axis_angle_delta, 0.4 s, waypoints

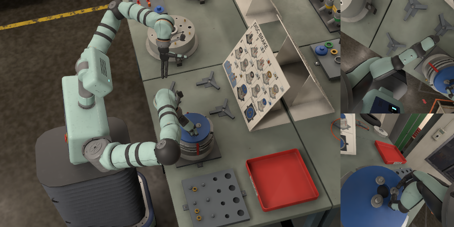R 455 -154 1014, 14 9 -99, 50 -87 -1, 8, tips 15 24 91, 15 53 91, 5 37 55. L 419 112 1112, -21 -89 -41, 9 -44 89, 71, tips 101 -4 42, 19 -89 104, 4 -85 108. Base. Camera 246 -1158 2545, 8 59 -80, 97 -23 -7

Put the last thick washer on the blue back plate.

right position: 0.0 0.0 -0.3; rotation: -0.01 -0.01 1.00 0.5; gripper: 0.5; thumb: 0.0 0.2 -0.1; index: 0.0 -0.2 0.0; middle: 0.0 0.0 0.0
left position: 0.0 0.0 0.0; gripper: 7.1; thumb: 0.0 0.0 0.0; index: 0.0 -0.1 0.0; middle: 0.0 -0.1 -0.1
base: 0.0 0.0 0.0
